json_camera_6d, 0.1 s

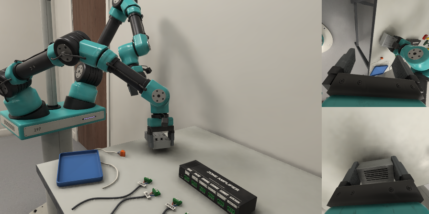R 1 145 980, 4 100 3, -94 4 -35, 74. L -103 -81 1155, 29 95 -10, 53 -25 -81, 94. Camera 438, 5 -96 -27
{"right": {"position": [0.001, 0.145, 0.980], "rotation": [0.349, 0.014, -0.937, -0.936, 0.043, -0.348], "gripper": 0.074}, "left": {"position": [-0.103, -0.081, 1.155], "rotation": [0.799, -0.186, 0.572, 0.526, -0.247, -0.814], "gripper": 0.094}}

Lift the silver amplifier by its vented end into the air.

{"right": {"position": [-0.020, 0.128, 0.956], "rotation": [0.389, 0.047, -0.920, -0.921, 0.020, -0.389], "gripper": 0.064}, "left": {"position": [-0.105, -0.076, 1.148], "rotation": [0.810, -0.194, 0.554, 0.511, -0.230, -0.828], "gripper": 0.054}}
